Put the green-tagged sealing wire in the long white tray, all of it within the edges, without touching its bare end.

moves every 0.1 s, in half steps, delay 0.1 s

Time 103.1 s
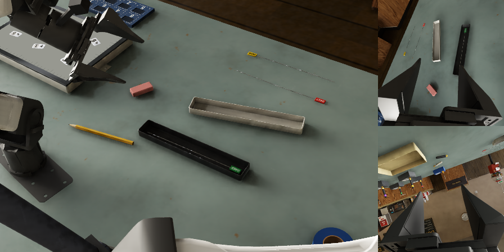C545 R573636331536559573416485553075 L472625419582557495456558431075

hold
L502500499504504501500
L507500496510512503500
L517502493524526505500
L525504487536542506493
L532506483544552507500
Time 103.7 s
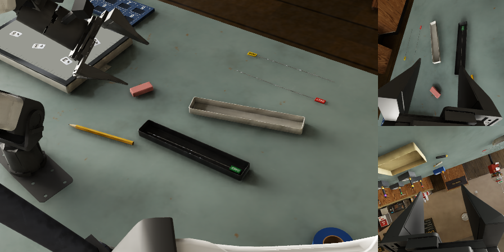C545 R573636331536559573416485553075 L475625417579561490444564448068

L538508478548560506493
L538510476551562505500
L541514475549564502493
L541516475548562502500
L542518473548564500492
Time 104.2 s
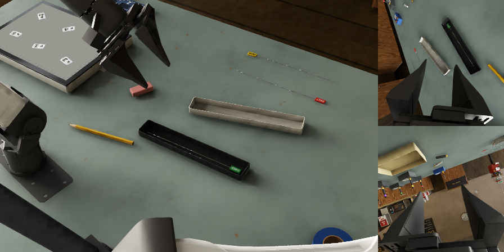C545 R573636331536559573416485553075 L485628411568570478430571512054

L542518473547564497500
L546520472547566497493
L548522471545564497500
L547524468543566494493
L543528469542566492500
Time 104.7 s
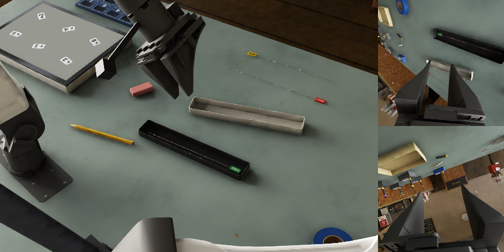C545 R573636331536559573416485553075 L495633405557578473452558566032

L543530469542568492493
L540532470540566491500
L540534470541566489493
L538538470539566489500
L543544469539568489500
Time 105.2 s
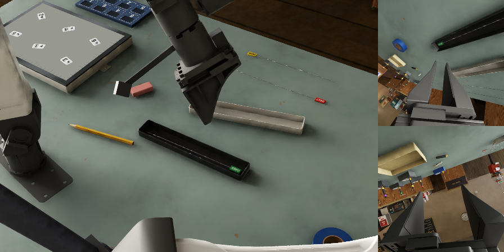C545 R573636331536559573416485553075 L505642397546584472510527596018

L540548470537566488500
L535548475533558489500
L525542480524544490500
L519534487514530494500
L511522493509516497500
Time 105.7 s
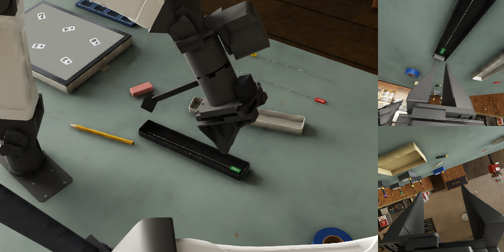C545 R573636331536559573416485553075 L513652391541587473552502585018

L503512497504506499500
hold
hold
L501506498500502500500
L504508495501506496500
L507512492502510494500
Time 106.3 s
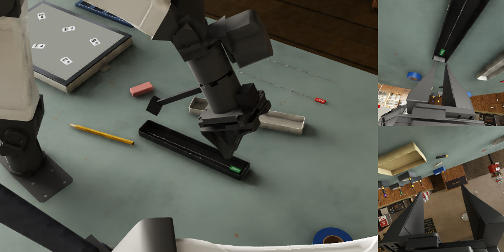C545 R573636331536559573416485553075 L514654390542587473555499583018

L507524492502512492500
L504534493502512492500
L502538494
L502534494501504498500
L501526496
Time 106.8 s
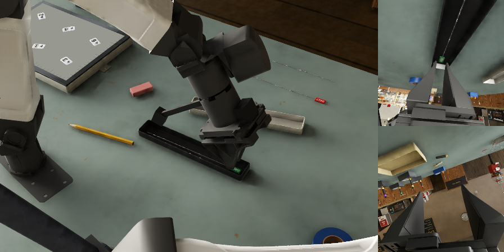C545 R573636331536559573416485553075 L515660389544585472561495579018

L501518498
L501512498
L497512495501502502497
hold
L496512499501502502497
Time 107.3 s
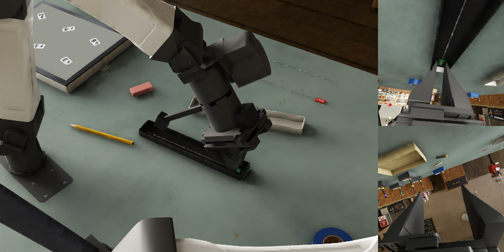C545 R573636331536559573416485553075 L516661389545585472561494579015

hold
L496512499499500504497
hold
L495512496501502502497
hold
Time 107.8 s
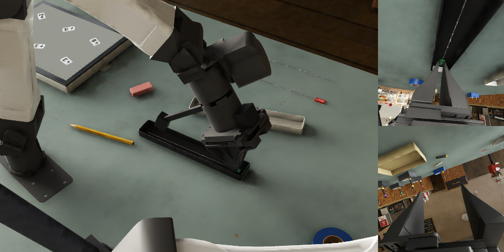C545 R573636331536559573416485553075 L516661389545585471561494579009

hold
L494514500501500504500
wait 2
L494502500
L492488500
L494466500
L498444501
L504424501
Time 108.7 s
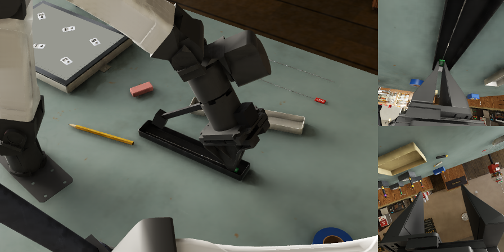C545 R573636331536559573416485553075 L515658389542586471561496579009

L507420504
L526430518501496498500
L546448535500490500500
L565470555498484499500
L574490566498482499500
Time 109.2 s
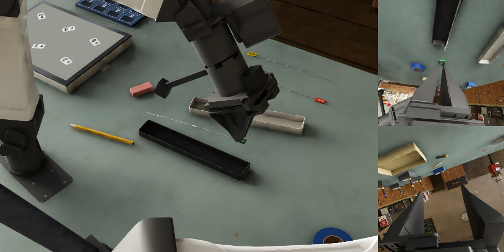C545 R573636331536559573416485553075 L521642394545585473558495581009

L579506572498480499500
L581512572498480501500
L575518564498482501500
L565522555499484502500
L544524536499488502500
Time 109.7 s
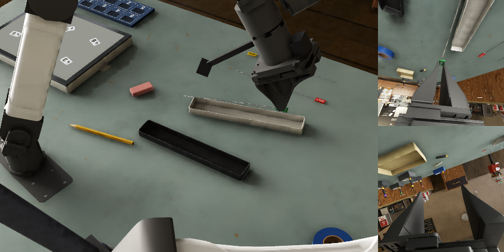C545 R573636331536559573416485553075 L540644410550584480544495589009

L525522522
L509516511
L505508506
L503502503500498500500
hold
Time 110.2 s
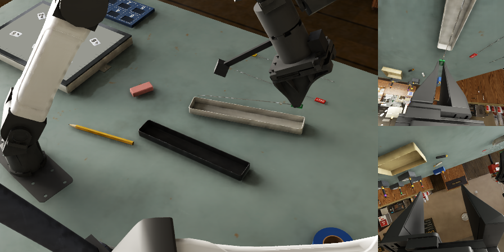C545 R573636331536559573416485553075 L545647414550585481541496591009

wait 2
L501504502
L500510506501500498500
L497522511499502496500
L493532508
L494534507
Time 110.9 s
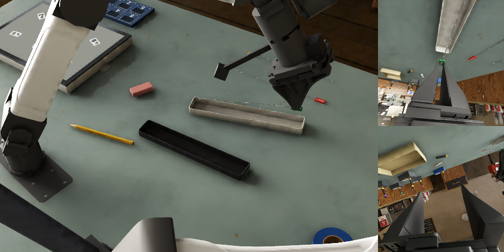C545 R573636331536559573416485553075 L544652415550584481542496591009

L499532502501500496500
L502532501
L499532504
L501530504
L500528500500502500500
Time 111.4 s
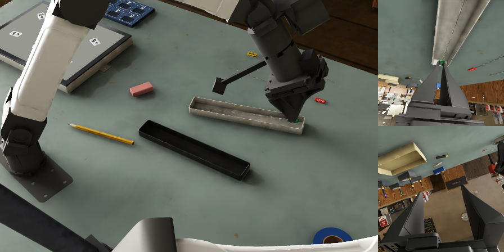C545 R573636331536559573416485553075 L544659416552583481541494591009

L498522499
hold
hold
L498508499
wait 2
L498510501
L498514501499500502506
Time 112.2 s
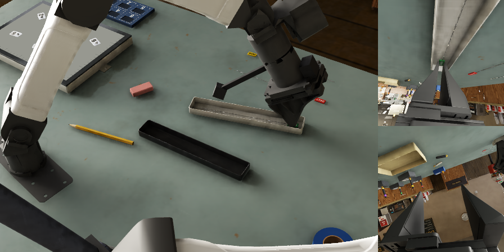C545 R573636331536559573416485553075 L544661416552583481542494591009

hold
hold
hold
L498508501
L499498502
L499482502
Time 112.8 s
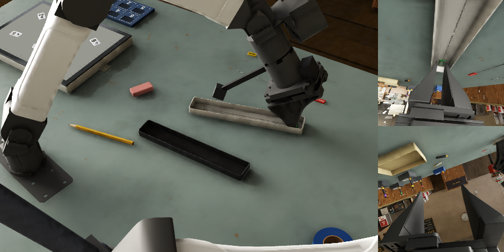C545 R573636331536559573416485553075 L544661416552583481542494591015

L500456500
L498430499
L481410501
L461404499499500496540
L442426497501500496540
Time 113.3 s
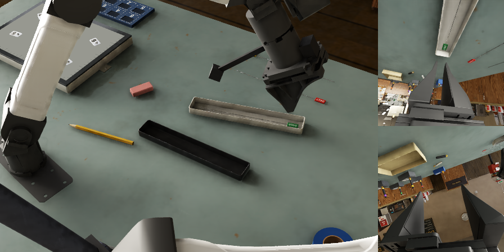C545 R573636331536559573416485553075 L540645415551584481542495591021

L438454498501500498540
L455482497499500502531
hold
hold
hold
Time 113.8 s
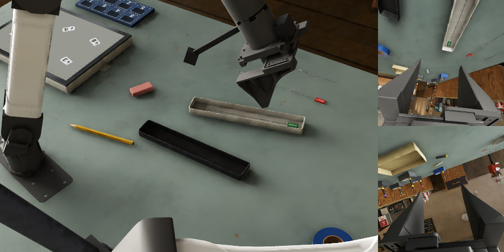C545 R573636331536559573416485553075 L532640415552583481542495591075

hold
hold
hold
hold
hold
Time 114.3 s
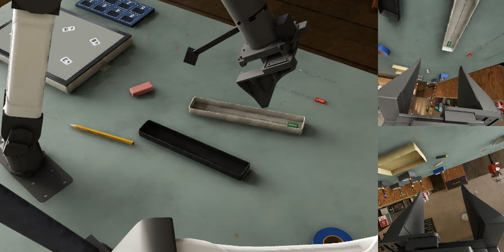C545 R573636331536559573416485553075 L532640415552583481542495591075

hold
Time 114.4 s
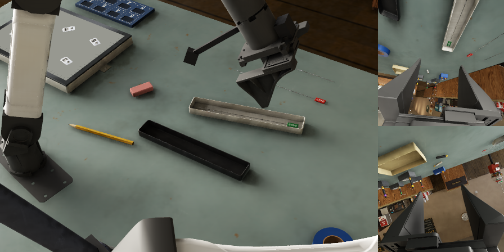C545 R573636331536559573416485553075 L532640415552583481542495591075

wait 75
L498498501
hold
hold
hold
hold
hold
hold
hold
hold
hold
hold
hold
hold
hold
hold
hold
hold
hold
hold
hold
hold
hold
hold
hold
L498498501
hold
hold
hold
hold
hold
hold
hold
hold
hold
hold
hold
hold
hold
hold
hold
hold
hold
hold
hold
hold
hold
hold
hold
hold
hold
hold
hold
hold
hold
hold
hold
hold
hold
hold
hold
hold
hold
hold
hold
hold
hold
hold
hold
hold
hold
hold
done
